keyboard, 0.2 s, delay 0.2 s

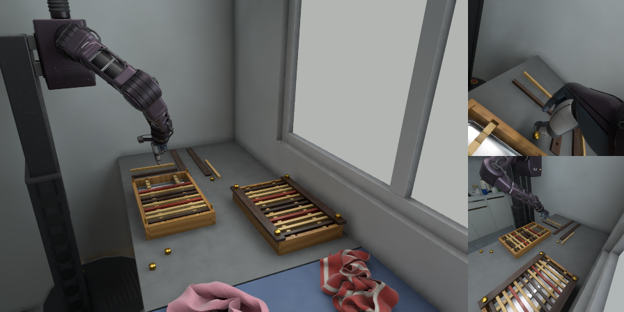R -310 508 1194, -1 100 3, -38 -3 92, 11, tips 13 23 105, 13 56 105, 6 37 62, -8 33 55, -18 33 50. Base. Camera 614, 0 38 92, 100 1 0

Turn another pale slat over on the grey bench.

> a15 f5 w36
